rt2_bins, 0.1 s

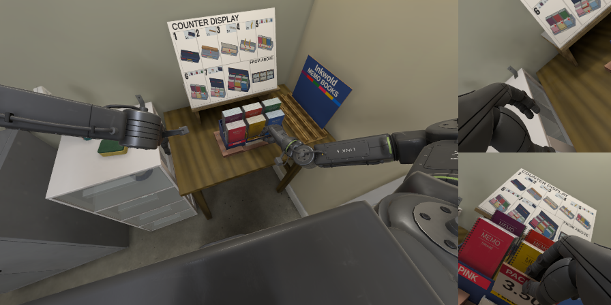R 488 -259 76, 56 31 -77, 80 4 60, 0, tips 13 31 104, 20 41 105, 6 41 105, -8 34 52, -17 32 46. L 461 97 179, 0 0 -100, -98 -17 0, 48, tips 13 -9 105, 20 -69 106, 6 -69 106, -8 -34 55, -18 -33 50. Base. Head -15 57. Camera 121 -20 592, 53 -14 -84, -26 -97 0

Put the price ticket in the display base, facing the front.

0 129 128 127 129 124 130 255 128 128 128 128 128 128 128 128 128 128 128 128 128 128 128 128 128 128 128 128 128 103 128 128 128 128 128 128 128 128 128 128 128 128 128 128 128 128 128 128 128 128
